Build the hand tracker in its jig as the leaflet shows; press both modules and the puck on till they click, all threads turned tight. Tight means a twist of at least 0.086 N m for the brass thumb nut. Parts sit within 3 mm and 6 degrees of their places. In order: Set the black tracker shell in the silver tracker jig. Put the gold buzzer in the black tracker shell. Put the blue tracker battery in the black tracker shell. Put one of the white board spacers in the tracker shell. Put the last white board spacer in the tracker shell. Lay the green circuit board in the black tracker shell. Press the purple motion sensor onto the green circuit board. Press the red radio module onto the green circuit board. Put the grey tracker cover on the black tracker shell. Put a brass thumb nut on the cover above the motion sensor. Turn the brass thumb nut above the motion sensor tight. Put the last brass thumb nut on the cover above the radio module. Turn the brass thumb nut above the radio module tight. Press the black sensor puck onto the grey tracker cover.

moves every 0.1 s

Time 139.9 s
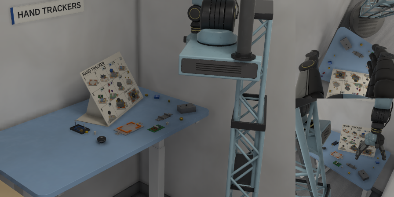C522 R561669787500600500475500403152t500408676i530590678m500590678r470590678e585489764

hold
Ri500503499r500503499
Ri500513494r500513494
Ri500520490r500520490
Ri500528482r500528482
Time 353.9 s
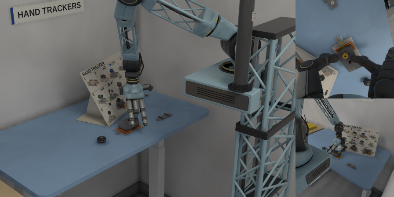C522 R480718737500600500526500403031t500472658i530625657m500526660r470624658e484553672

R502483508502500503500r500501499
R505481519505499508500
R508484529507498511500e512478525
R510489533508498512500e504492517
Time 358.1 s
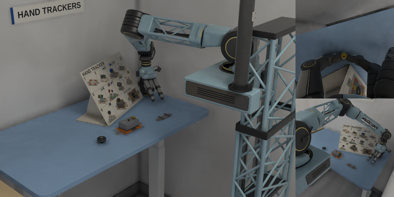C522 R496730839502600497552496415011t500479658i530624658m500514660r470624657e485605740

R500498500t500504498i500495504m500495497
R500495500i500495504r500492506
R500491500i500493506m500495498r500493505
R500489500t500504498i500492506m500494497r500492506
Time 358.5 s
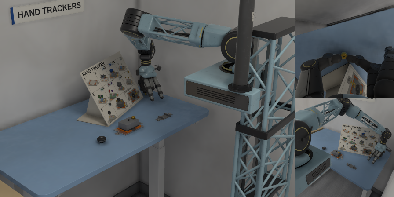C522 R496728839502600497552496415011t500480658i530617663m500514660r470615665e485604740

R500488500t500505498i500493505m500493497r500492505
R500488500m500492497r500492505
R500490500t500506497i500494504m500491496r500493505
R500493500i500492505m500490495r500492504
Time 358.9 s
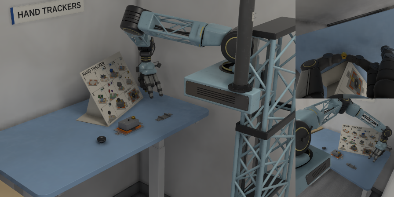C522 R496723839502600497552496415011t500480658i530610669m500514660r470606671e484600739

Rt500507497i500492505m500489495r500492504
Ri500493504r500495503
Ri500495503r500495503
Ri500495502m500489494r500495502
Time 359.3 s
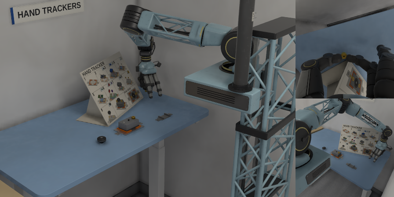C522 R496723839502600497552496415010t500480658i530601674m500514661r470598675e484600739

R500499499
R502494495501499501500i500497501e497494493
R503489490503498503500i500496502e495485487
R502486481506493508500e495471482
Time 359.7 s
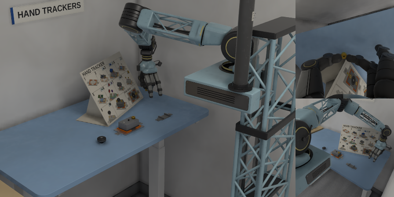C522 R497720836498600500554501416010t500480658i530597675m500514661r470595676e483597737

R502486475509488512500e497460479
R501489471510485512500e499459479
R500491471510483510500e497472478
R498493472510482508500e495483478
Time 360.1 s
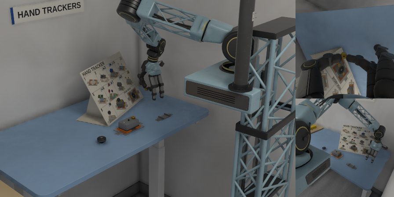C522 R496715825480597512570523432010t500480658i530595676m500514661r470595676e482582728

R498493472510480507500e496485480
R496492469510477506500e495487478
R495492466511475504500e493492473
R493493463511473502500e491497469
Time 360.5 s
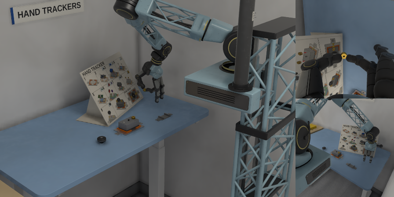C522 R494712811467593518586537464010t500480658i530595676m500514661r470595676e480577717

R490493456511467499500e489502462
R488492451512461496500e487504452
R487492447512459494500e487506444
R486493446512458493500e490508442
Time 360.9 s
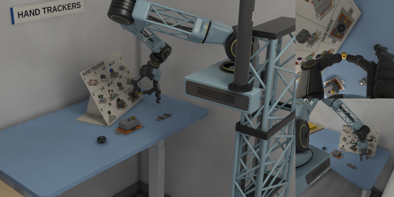C522 R489708790464592515592533523010t500480658i530595676m500514661r470595676e475578697

R485494447512458494500e493509442
R485494447512458495500e496510442
R485495446511458495500e498512440
R484496446511458495500e502513439
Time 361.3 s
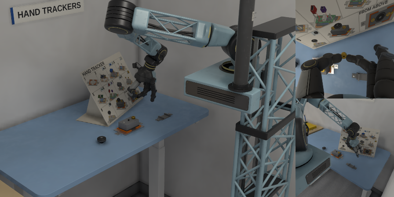C522 R483706766464593509562517577010t500480658i530595676m500514661r470595676e473583670

R483498445510457494500e506513437
R483499444509457491500e511507436
R482500443508459486500e519480445
R482501444507462482500e524458457
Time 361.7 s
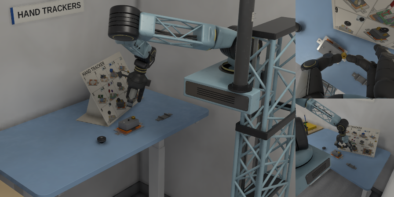C522 R476706742476597503506499600010t500480658i530595676m500514661r470595676e478583644

R483503449505469481500e523470460
R485507456504477481500
R489512469503487486500
R493514482501496493500
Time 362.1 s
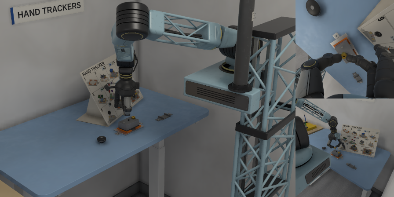C522 R471710725498600505476495597010t500480658i530595676m500514661r470595676e486577627

R498512493500500498500
R500508498
hold
hold
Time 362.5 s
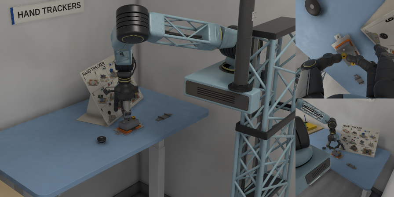C522 R470713724499600505476495597010t500480658i530595676m500514661r470595676e486580625

R500500501
hold
hold
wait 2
R499502500501500500500e501506495
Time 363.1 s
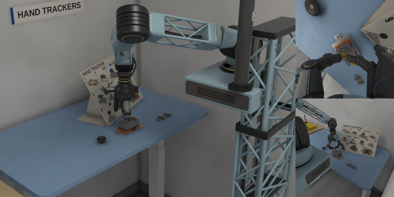C522 R470713724499600505477495597010t500480658i530595676m500514661r470595676e486580626

R497506500
R496508499501500499500
R496508500
R499506500
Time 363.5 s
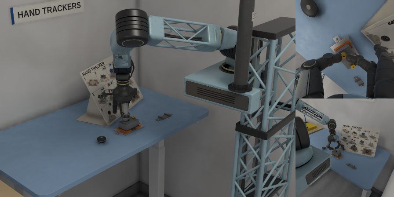C522 R469716724500600506477494597010t500480658i530595676m500514661r470595676e485583625

R500504500
R501503500
hold
R501502501
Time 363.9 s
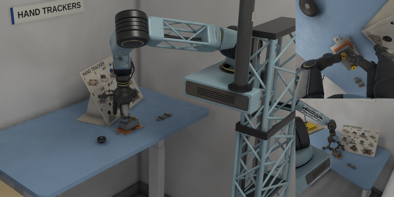C522 R469717724500600506477494597010t500480658i530595676m500514661r470595676e485584625

hold
hold
R500501500
R500502500
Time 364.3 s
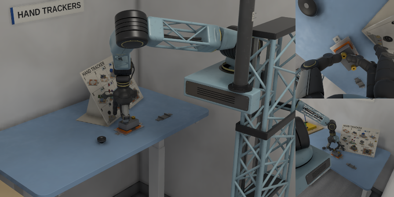C522 R469718724500600506477494597010t500480658i530595676m500514661r470595676e485584625

R500503500
hold
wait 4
R501502501500506500500t500510495i500503499m500483489r500503499e499503500
R501501501500513500500t500515492m500476484
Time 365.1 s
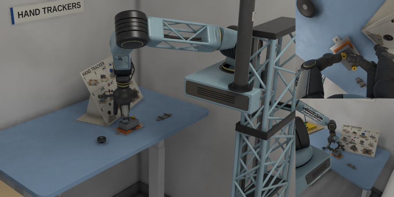C522 R469718724500600506482494598010t500480658i530596676m500514661r470596675e485585625

R501501501499524500500i500501499m500476483r500501500e498501504
R500502500497533501500t500516492m500475483r500498501
R501502500497539501500i500499500e496499510
R501502500497542501500i500499501
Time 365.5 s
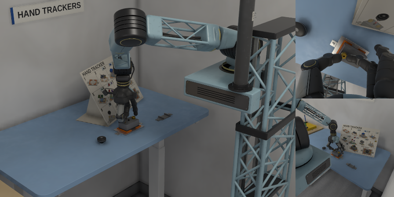C522 R469718724501600502531498595010t500480659i530596676m500514661r470596676e484584628

R500502500498543501500e497499507
R500502500499543501500
R500502500499543500500e499500502
R500502500500543500500
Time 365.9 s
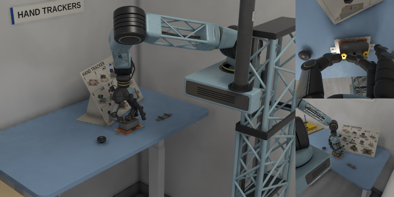C522 R470718724500600500581500559010t500480659i530595676m500514661r470595676e483582631

R500502500500542500500e500501500
R500502500500541500500
R500502500500541500500e500500499
R500502500500542500500
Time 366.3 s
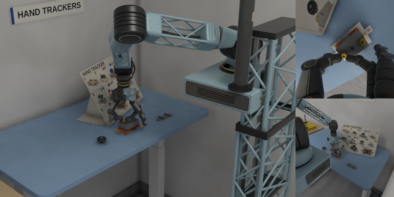C522 R470718724500600500600500502010t500480659i530595677m500514661r470595676e483581631

R500502500500542500500e499503501
R500502500500541499500
R500502500500541499500e499502501
R500503500500542500500
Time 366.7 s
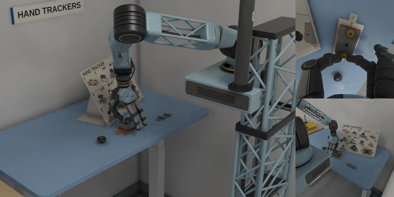C522 R469718723500600500583500444010t500480659i530595677m500514661r470595676e483581631

R500503500500542500500e500501499
R500503500500541500500
R500503500500540499500e499502501
R500503501499528500500
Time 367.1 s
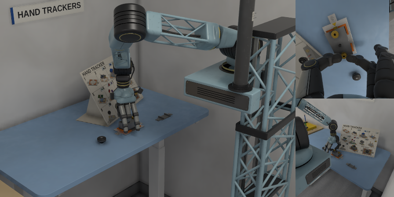C522 R469718723500600500539500408010t500480659i530595677m500514661r470595676e483580631

R501503501500512500500
hold
hold
hold
hold
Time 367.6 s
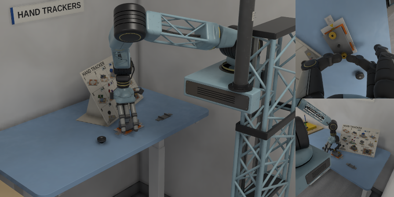C522 R469718723500600501534501406010t500480659i530595677m500514661r470595676e483580631

hold
R500501501499499500500t500510495m500484491
R500500502499497500500t500502499m500497499
R500499502500494500500t500499500m500501500e500502499
R500498502500488500500
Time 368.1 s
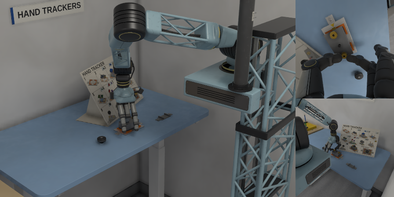C522 R469718723500600500538500408011t500481659i530595677m500515661r470595676e483580631

R501498501500476500500t500497500e500501499
R501498501500465500500m500501499
R501499500500460500500t500495500m500504499e501499497
R500499500500459500500i500513493m500507499r500513493
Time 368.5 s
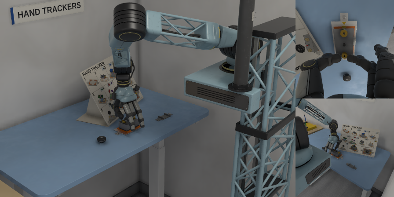C522 R469717724500600500575500434015t500478659i530595677m500516660r470595676e483580631

R500500500500459500500t500499500i500517490m500505500r500520489e500501499
R500500501500459500500t500501499i500517490m500502500r500520488e500501498
R501500501500459500500i500515490r500516489e500502499
R501500501500459500500i500513490r500511491e500501500
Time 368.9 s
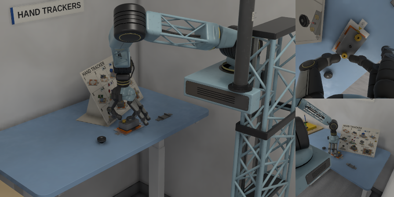C522 R469717724500600500599500489021t500477658i530614666m500521660r470616664e483580631

R500500501500459501500i500510492e500500500
R500500500500459501500r500504496
R500500500500459500500i500503497e500500499
R500499501500459500500r500502499e500502498
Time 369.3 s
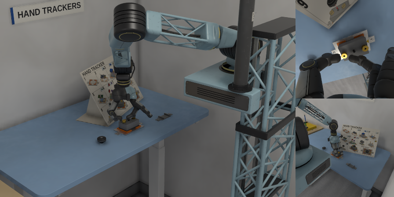C522 R469717724500600500587500548020t500477658i530624658m500521660r470623658e483580631

R500500501500459500500i500501499
R500500500500459500500e500501500
R500500500500459500500
R500500500500459500500e500502498
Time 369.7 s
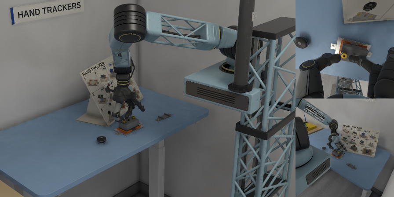C522 R469717724500600500544500590020t500477658i530625657m500521660r470625657e483580631

R500500500500459500500
R500501500500460500500e499503501
R500502500500467500500
R500502500500476500500e499505501
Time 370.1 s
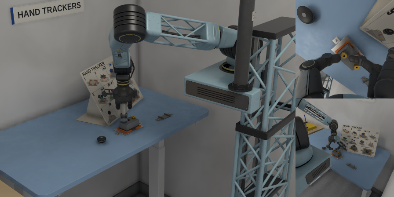C522 R469718724500600500488500599020t500477658i530625657m500521660r470625657e483581631

R500501500500487500500
R500500501500495500500
hold
hold
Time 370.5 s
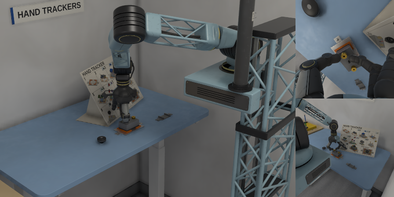C522 R469718724500600500476500597020t500477658i530625657m500521660r470625657e483582631

hold
hold
hold
R501501500500502500500t500503500m500497500
R502502500500503500500t500505500m500495500
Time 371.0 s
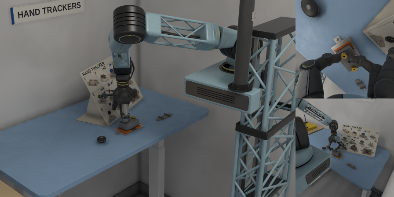C522 R469718724500600500478500598018t500478658i530625657m500520660r470625657e483582631

R502501500500505500500m500495500
R501500500500507500500t500504500m500495500
R500500500500513500500t500499500m500495500e500500500
R500500501500521500500m500499499
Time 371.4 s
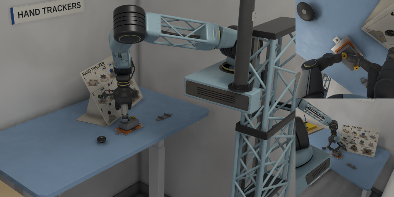C522 R469718724500600500493500600012t500480658i530625657m500515661r470625657e483581631

R500500501500530500500t500505497i500497503m500491495r500497503e500501500
R501501500500537500500t500504498i500495505m500495497r500495505
R501501500500540500500m500495498e500499499
R501501500500541500500t500505498m500494497e500499499
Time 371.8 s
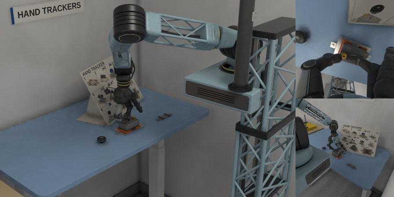C522 R470718724500600500546500589011t500480658i530620661m500514660r470620661e483581632

R501501500500541500500i500498502m500493497r500498502e500501500
R501501500500541500500t500506497i500497502r500497502
R501501500500541500500i500498502m500492496e500499500
R501501501500541500500e499503501
